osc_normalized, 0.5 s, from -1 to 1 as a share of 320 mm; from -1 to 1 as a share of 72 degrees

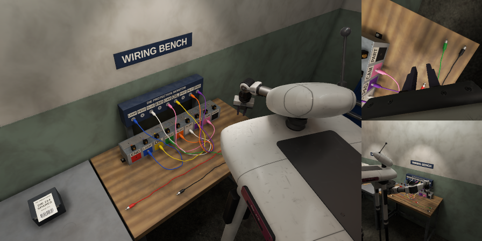R 730 -188 1008, 15 -8 -99, -51 -86 0, 24. Base. Camera -212 439 1872, 73 -19 -65, -26 -97 -1

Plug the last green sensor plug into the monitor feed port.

[-0.099, -0.243, -0.224, 0.002, -0.001, -0.218, 0.56, 0.000, 0.000, 0.000]
